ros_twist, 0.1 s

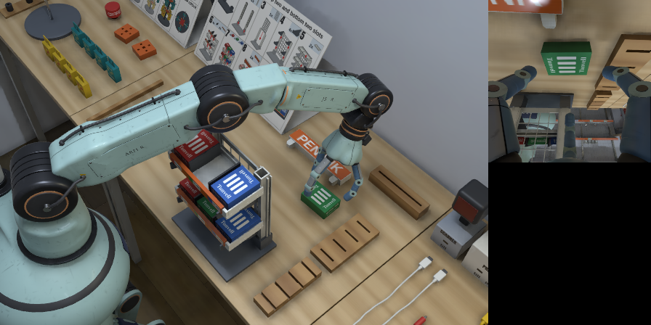R 518 -257 935, -44 -1 -90, -42 -88 21, 105, tips 0 -61 146, 52 30 147, -52 31 147. Base. Camera -137 -778 2062, 38 48 -79, 77 -63 -1

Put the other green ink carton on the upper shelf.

twist: {linear: {x: -0.019, y: 0.008, z: -0.032}, angular: {x: 0.00, y: 0.00, z: 0.00}}
gripper: {position: 0.105}
thumb: {thumb_x: 0.000, thumb_y: 0.000, thumb_z: 0.000}
index: {index_x: 0.000, index_y: 0.000, index_z: 0.000}
middle: {middle_x: 0.000, middle_y: 0.000, middle_z: 0.000}
cmd_vel: {linear: {x: 0.000, y: 0.000}, angular: {z: 0.00}}
